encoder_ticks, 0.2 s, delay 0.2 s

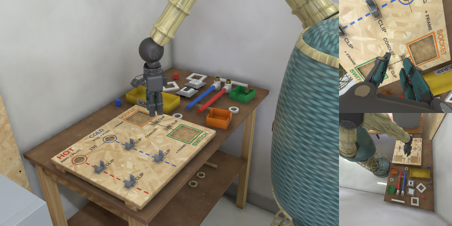R joints 138 8 25 113 -42 -37 3, 669 -69 129, 2 -2 -100, 73 -68 2, 34. Torso joints 615. Base. Camera 10 809 739, 48 -72 -50, -84 -54 -3
3620,2141,2337,3331,1574,1625,2077,34,615,0,0,2048

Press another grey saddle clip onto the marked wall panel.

3610,2163,2269,3268,1623,1611,2152,34,615,0,0,2048
